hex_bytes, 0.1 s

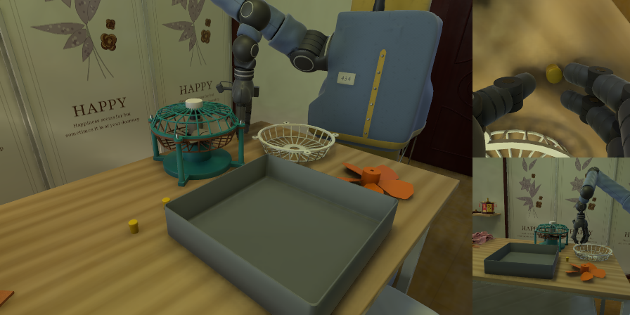R 15 340 942, -4 99 10, 13 -10 99, 26, tips 0 -27 178, 15 22 178, -15 21 178. Base. Camera 384, 0 43 90, 100 1 0

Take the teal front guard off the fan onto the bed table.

810815706800800800CF58007C87F780083E80280084D803800800800
